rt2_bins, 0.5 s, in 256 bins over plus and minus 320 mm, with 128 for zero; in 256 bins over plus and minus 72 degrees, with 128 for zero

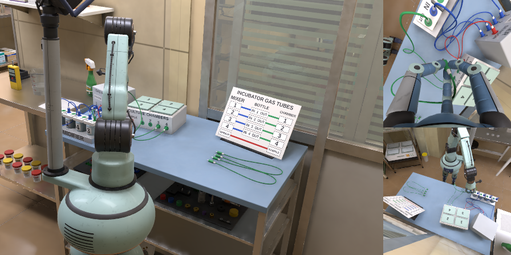R 487 330 221, 11 27 -96, 99 -4 11, 8, tips 0 -13 145, 9 6 145, -10 6 146. Base. Camera -1013 -704 897, 84 35 -42, 41 -91 5

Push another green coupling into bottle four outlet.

0 111 161 128 123 113 167 237 128 129 127 129 127 129 127 126 128 128 128 128
